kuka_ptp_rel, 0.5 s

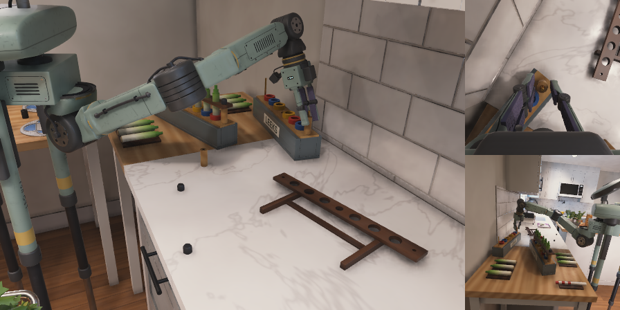R joints 31 114 -84 74 -88 99 -100, 855 40 126, 27 -20 -94, -60 -80 0, 29. Torso joints 611. Base. Camera 606 -991 512, 3 90 -44, 100 -3 1

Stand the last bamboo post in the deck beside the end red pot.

PTP_REL {A1 6.19, A2 5.19, A3 6.06, A4 8.09, A5 5.74, A6 5.02, A7 6.00}
GRIP(45.0)
